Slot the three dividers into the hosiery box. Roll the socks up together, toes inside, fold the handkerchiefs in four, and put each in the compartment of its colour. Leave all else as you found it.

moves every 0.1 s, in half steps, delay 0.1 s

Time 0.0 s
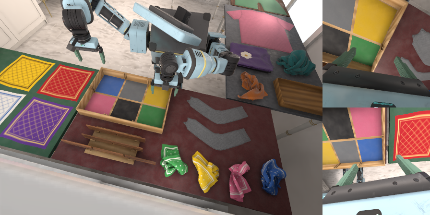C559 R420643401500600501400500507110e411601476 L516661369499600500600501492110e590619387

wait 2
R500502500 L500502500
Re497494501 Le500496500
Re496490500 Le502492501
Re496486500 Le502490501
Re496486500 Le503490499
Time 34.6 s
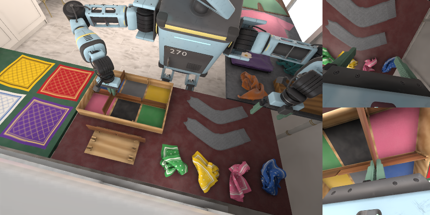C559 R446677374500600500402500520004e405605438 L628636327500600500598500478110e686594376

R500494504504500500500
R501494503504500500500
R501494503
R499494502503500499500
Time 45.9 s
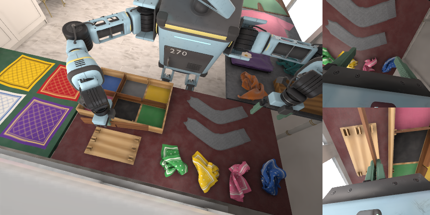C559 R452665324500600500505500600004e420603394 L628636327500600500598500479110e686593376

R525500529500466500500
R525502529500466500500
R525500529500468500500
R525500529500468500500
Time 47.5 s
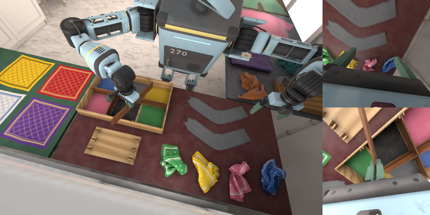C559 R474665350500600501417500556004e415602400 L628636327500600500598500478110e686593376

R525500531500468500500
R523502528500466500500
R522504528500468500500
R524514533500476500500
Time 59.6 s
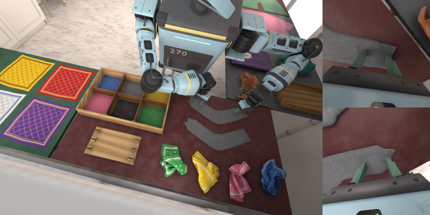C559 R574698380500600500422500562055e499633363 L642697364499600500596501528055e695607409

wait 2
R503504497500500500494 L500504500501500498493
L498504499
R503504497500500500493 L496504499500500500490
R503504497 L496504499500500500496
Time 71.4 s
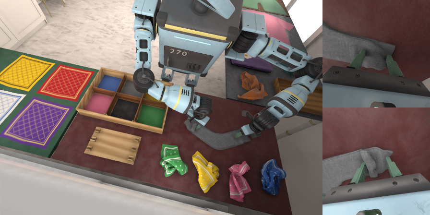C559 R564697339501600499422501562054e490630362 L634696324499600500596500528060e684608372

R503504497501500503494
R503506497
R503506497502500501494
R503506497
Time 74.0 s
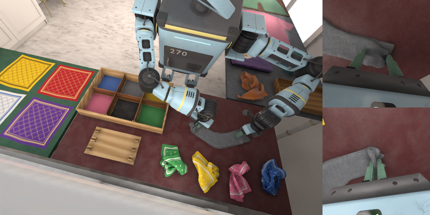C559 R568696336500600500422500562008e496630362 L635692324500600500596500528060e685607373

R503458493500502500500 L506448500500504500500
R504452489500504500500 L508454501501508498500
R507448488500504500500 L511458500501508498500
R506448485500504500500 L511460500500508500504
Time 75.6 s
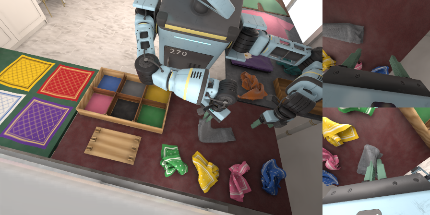C559 R566651327501600500435501576008e496608358 L640660324500600500600500505082e690602383

R487446495500510500500e492464499 L498478499500506500500
R485446494500510500500e492456499 L498478499500506500503
R483448494502510501500e491458501 L497478501500508500500
R481450495502512501500e489458502 L495480502500508500500
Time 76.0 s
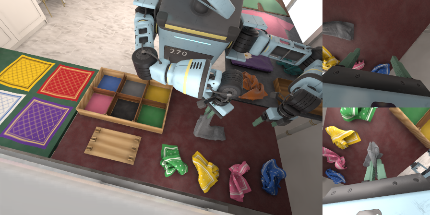C559 R563639326500600500441501581008e494600357 L640655324500600499600500500089e690602383

R474450494500514500500e480462503 L493480502501508498500
R468454494500514500500e473462504 L494482500500508500500
R462462494500516500500e468460505 L493484502502508501500
R459466495500518500500e466464506 L490486503502508501500
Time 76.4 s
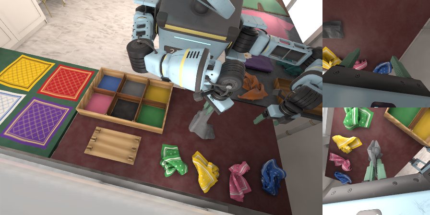C559 R556628324500600500452500588008e488589358 L638650324500600500600500493089e689601382

R455468495500516500500e464480505 L489488502500508500500
R453468495500516500500e464484505 L489490502500510500500
R453470495500518500500e462474509 L489492502500510500500
R454470497502518501500e463464514 L487492501500508500500
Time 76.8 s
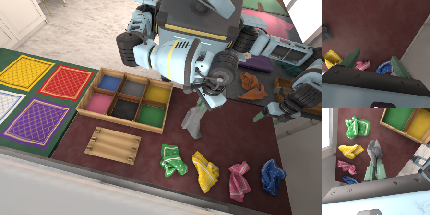C559 R547622323500600500462500592008e482585359 L636648325500600500599500486089e689600381

R454468497500516500500 L486490503500508500500
R456472496500516500500 L488492504500508500500
R464476495500512500500e477482508 L489492502500508500500
R474482496500510500500e481480510 L493496502
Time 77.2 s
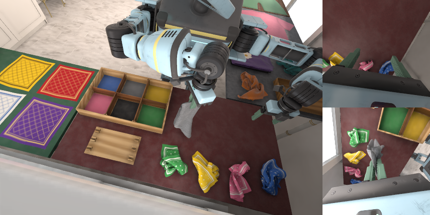C559 R538615322500600500474500596008e474580362 L633646325500600500598500480089e688600379

R487490499e494486504 L497498501500502500500
hold
hold
L501500498
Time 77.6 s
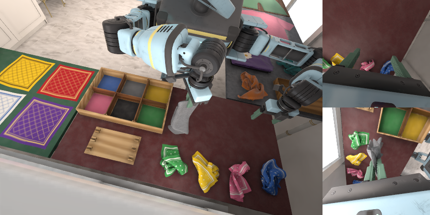C559 R535614322500600500477500597008e471577363 L633646325500600500598500479089e688599378

hold
hold
hold
hold
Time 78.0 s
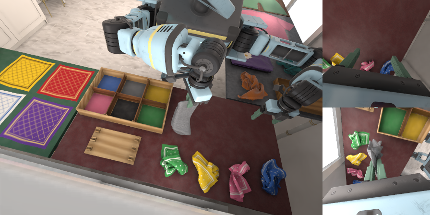C559 R535614322500600500477500597008e471577363 L633646325500600500598500479089e688599378

hold
hold
L497502497
L491504490495502502500
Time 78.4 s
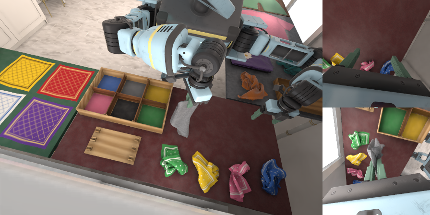C559 R535614322500600500477500597008e471577363 L633646325500600500598500479089e688599378

L483506483490504505500
L475508475484506507500
L465510467481508510500
L457508462478510513500
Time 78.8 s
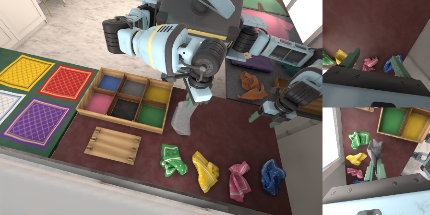C559 R535614322500600500477500597008e471577363 L627648320495599489597502474089e687600377

L450506457473512513500
L442506456470516516500e497496490
L432502455467518519500e495494490
L425494456464520521500
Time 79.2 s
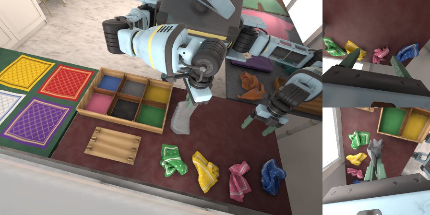C559 R535614322500600500477500597008e471577363 L616649311483595472593506465089e686600375

L416488461464524522500
L409482469463528524500
L407478479464532527500e491500486
L405472491465534529500e494498489
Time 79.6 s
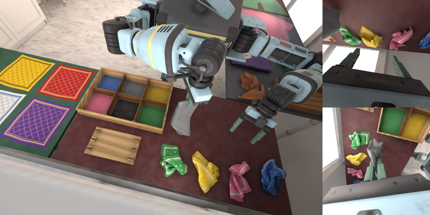C559 R535614322500600500477500597008e471577363 L598646304461580454583510446089e684600371

L404466504465534529500e494500489
L406464517468534528500e492504486
L410462528470536529500e491502486
L417462539472536528500
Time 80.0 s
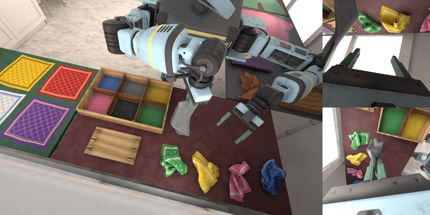C559 R535614322500600500477500597008e471577363 L577638306434556451564509424089e682600368

L427460545475536527500
L438466549480534524500
L448468551482530523500e493500491
L455470549486526520500
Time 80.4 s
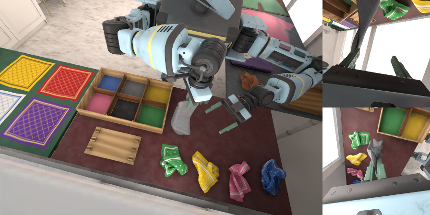C559 R535614322500600500477500597008e471577363 L562630316413533463541505409089e681601366

L466476545487524517500
L475482537491520514500
L483486528494514510500
L489492517495508507500
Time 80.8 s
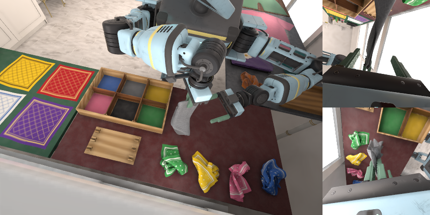C559 R535614322500600500477500597008e471577363 L556625325405520475525501403089e679601364

L495496509
hold
hold
hold
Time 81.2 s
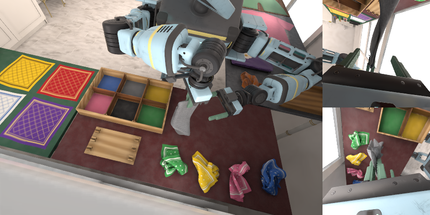C559 R535614322500600500477500597008e471577363 L554624327404517477523500403089e679602364

hold
hold
hold
hold
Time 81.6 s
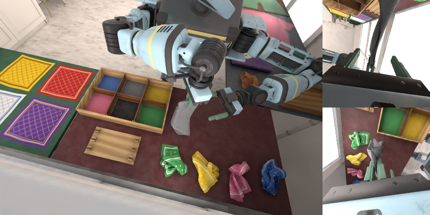C559 R535614322500600500477500597008e471577363 L555624327404517477523500403089e679602364

R506500502
R514502503
R524502505
R529502507
R531502508
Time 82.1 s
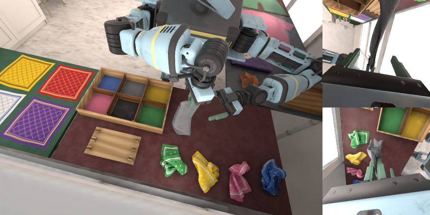C559 R538614323500600500477500597008e473577363 L555624327404517477523500403089e679602364

R531502508
R531502508
R532504506
R532504506
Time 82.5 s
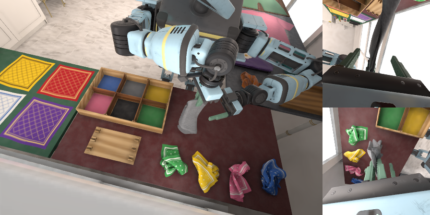C559 R545615325500600500477500597008e479577362 L555624327404517477523500403089e679602364

R531504508502500501500
R531502508
R531502508
R533502508
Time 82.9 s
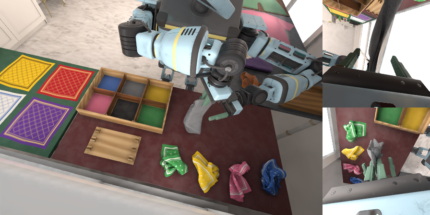C559 R552615326500600500477500597008e485577361 L555624327404517477523500403089e679602364

R531502508
R526502506
R518502505e512490502
Re506492502
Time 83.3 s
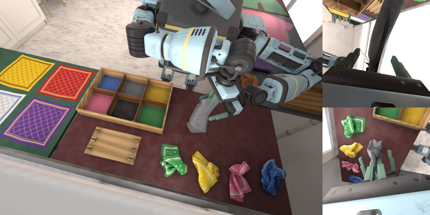C559 R558616328500600500477500597008e490577361 L555624327404517477523500403089e679602364

hold
hold
hold
hold
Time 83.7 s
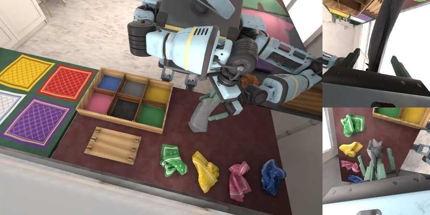C559 R559616328500600500477500597008e491576361 L554624327404517477523500403089e679602364

hold
hold
hold
L500500500500500500460
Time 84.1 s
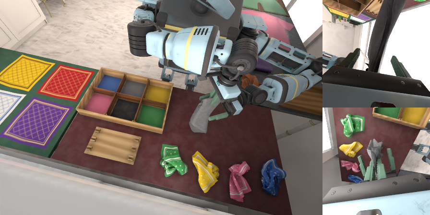C559 R559616328500600500477500597008e491576361 L555624327404517477523500403089e679602364

L502500501500500500460
L500500500500500500460
L500500500500500500460
L500502500500500500460
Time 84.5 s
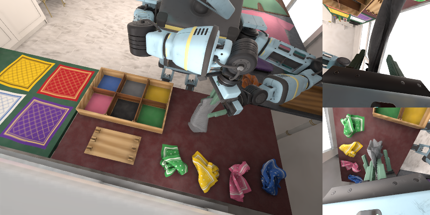C559 R559616328500600500477500597008e491576361 L555624327404517477523500403055e679601364

L500500500500500500460
hold
hold
hold
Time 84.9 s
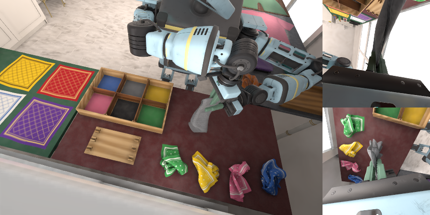C559 R559616328500600500477500597008e491576361 L555624327404517477523500403004e679601364

hold
hold
hold
hold
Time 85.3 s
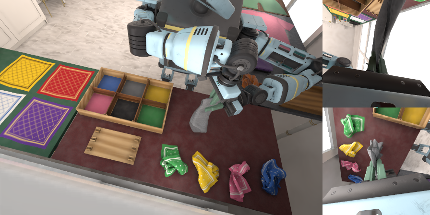C559 R559616328500600500477500597008e491576361 L555624327404517477523500403004e679602364

hold
hold
hold
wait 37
R500496500500500500534
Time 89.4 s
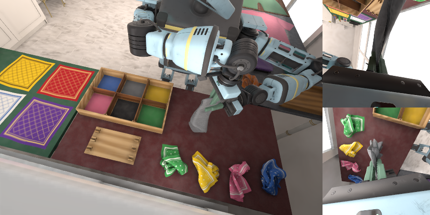C559 R559616328500600500477500597008e491576361 L555624327404517477523500403004e679602364

R498490499500500500540
R494484498500500500540
R488482498500500500540
R486482497
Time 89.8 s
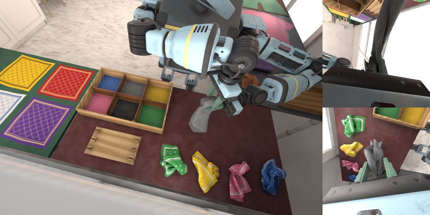C559 R558613328500600500477500597056e490575362 L555624327404517477523500403004e679601364

R486482497500500500524
R486482497
R486482497500500500512e491482507
R486482497e493478508
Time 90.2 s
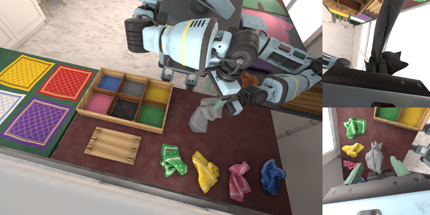C559 R555610327500600500477500597086e489574362 L555624327404517477523500403004e679601364

R486480497500500500513e493486506
R486482497
R486482497500500500506
R490482498
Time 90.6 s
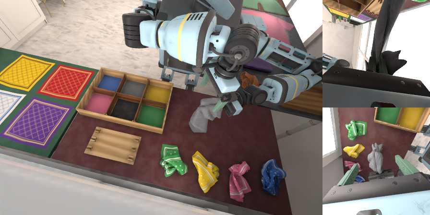C559 R552606326500600500477500597110e487571363 L555624327404517477523500403004e679602364

R492490499e498484506
hold
hold
hold
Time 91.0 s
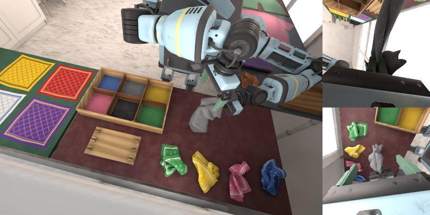C559 R551603326500600500477500597110e486568365 L555624327404517477523500403004e679601364

hold
R500500500
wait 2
L500500500528496506500
L500500500556490515500
L500500500566488517500
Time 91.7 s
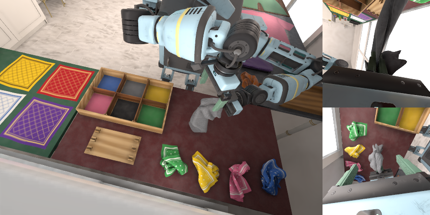C559 R551604326500600500477500597110e486568365 L555624327404518477524508403004e679601364

L502502501567488515500
L500500500565488514500
L499500502564486516500
L500500500564486516500
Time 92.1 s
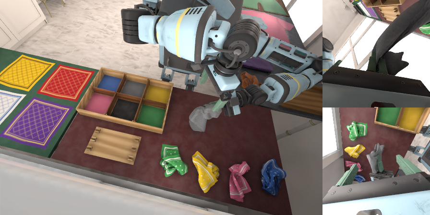C559 R551604326500600500477500597110e486568365 L555624327404518478528561426004e679601364

L500502500564488516500
L500500500566488517500
L499500502566488517500e499496497
L499500502567488515500e500486496
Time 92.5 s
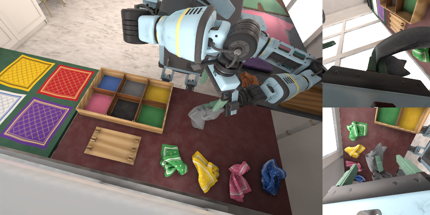C559 R551604326500600500477500597110e486568365 L555624327404517477525589462004e679602364

L500498500565488514500
L500500500564488516500
L500500500564488516500
L500500500566488517500
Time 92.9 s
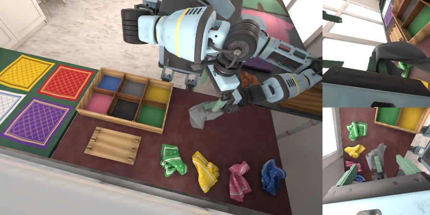C559 R551604326500600500477500597110e486568365 L555624327404517478515598512004e679601364

L500500500564486516500
L500500500565486514500
L500498500565488514500
L499500502566488517500
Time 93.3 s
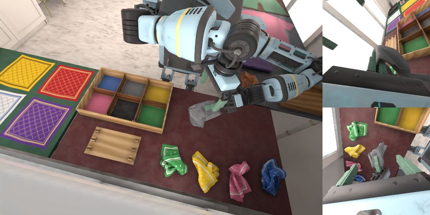C559 R551604326500600500477500597110e486568365 L555624327404517477501581559004e679600363

L500500500566488517500
L500500500566488517500
L500500500565488514500
L500498500565488514500
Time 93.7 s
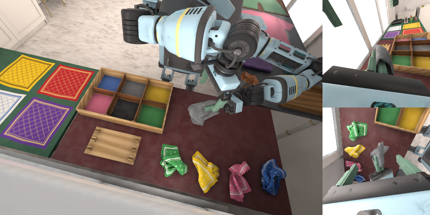C559 R551604326500600500477500597110e486568365 L555624327404517478487542590004e679602364

L500498500564488516500
L500500500564486516500
L500500500565486514500
L499500502565488514500
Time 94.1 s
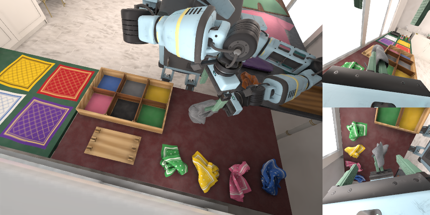C559 R551604326500600500477500597110e486568365 L555624327404517477476492597004e679601364

L499500502564488516500
L500500500566488517500
L500500500566488517500
L500500500565488514500
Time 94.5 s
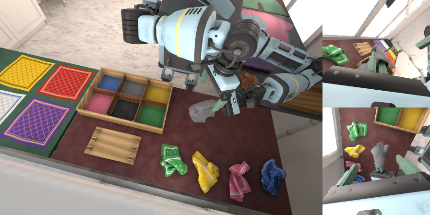C559 R551604326500600500477500597110e486568365 L555624327404517477472444578004e679601363

L500498500565488514500
L500498500564488516500
L500500500564488516500
L500500500565488514500
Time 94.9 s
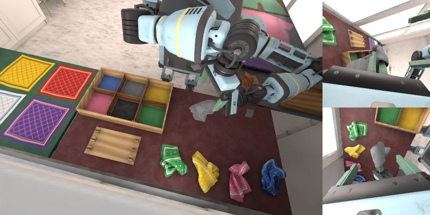C559 R551604326500600500477500597110e486568365 L555624327404517477475411538004e679601364

L500500500565488514500
L500500500566488517500
L500500500566488517500
L501498498565488514500
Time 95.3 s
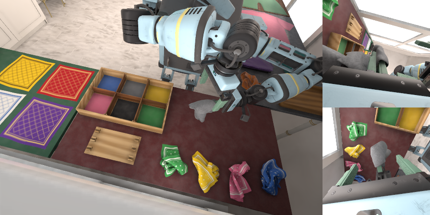C559 R551604326500600500477500597110e486568365 L555624327404517478485402488004e679601364

L501498498561488513500
L500500500538492508500
hold
L500500500502500501500
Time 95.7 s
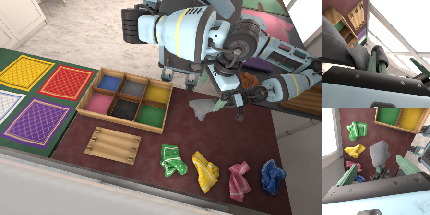C559 R551604326500600500477500597110e486568365 L555624327404518477496414449004e679601364

hold
hold
hold
hold
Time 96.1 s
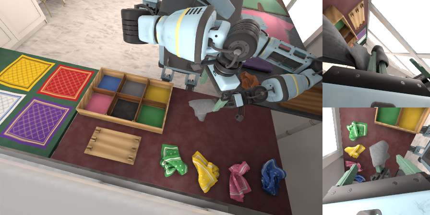C559 R551604326500600500477500597110e486568365 L555624327404518477497415448004e679601364

hold
hold
hold
hold
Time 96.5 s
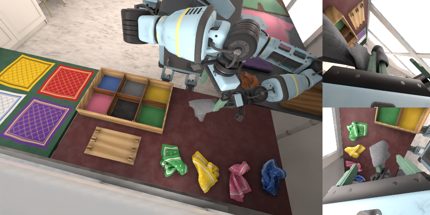C559 R551604326500600500477500597110e486568365 L555624327404518477497415448004e679601363

hold
hold
hold
hold
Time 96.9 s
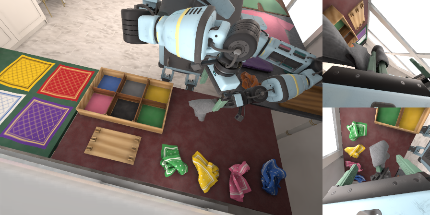C559 R551604326500600500477500597110e486568365 L555624327404518477497415448004e679601363

L500500500528494506500
L500500500556490515500
L500500500566488517500
L500500500567488515500
